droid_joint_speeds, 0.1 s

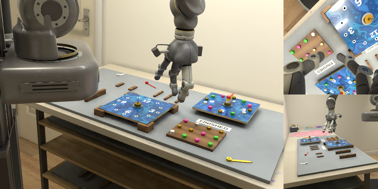R joints -8 26 14 127 -21 33 -68, 454 147 132, 0 0 -100, -3 100 0, 30, tips 0 -28 176, 30 125 157, 0 26 178, -30 125 156. Torso joints 820. Base. Camera 70 -727 487, 27 89 -36, 96 -26 6

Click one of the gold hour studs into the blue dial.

[0.42, 0.00, 0.24, -0.13, -0.18, 0.20, -1.89, 0.80, 0.000, 0.000, 0.000, 0.000, 0.000, 0.000, 0.000, 0.000, 0.000, 0.000, 0.000, 0.000, 0.003, 0.000, 0.000, 0.00]
